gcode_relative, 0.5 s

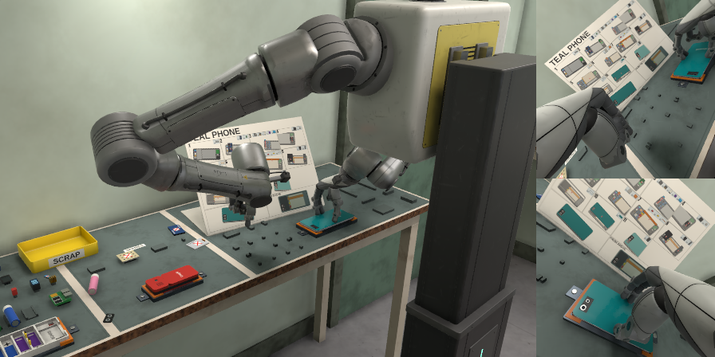R 400 -153 36, 1 0 -100, 99 -11 1, 47, tips 13 19 134, 26 82 136, 7 83 135, -11 44 71. L 411 145 97, 0 0 -100, -89 45 0, 0, tips 23 -48 87, 19 -52 135, 6 -47 80, -11 -43 72. Base. Camera -517 901 697, 69 -62 -37, -66 -75 2

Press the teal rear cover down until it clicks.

T1 G91 G1 X1.0 Y0.1 Z7.4 A0.0 B0.0 C0.0 S47.7
T1 M100 (thumb) -0.5 -0.2 -0.2
T1 M100 (middle) -0.2 1.2 -0.5
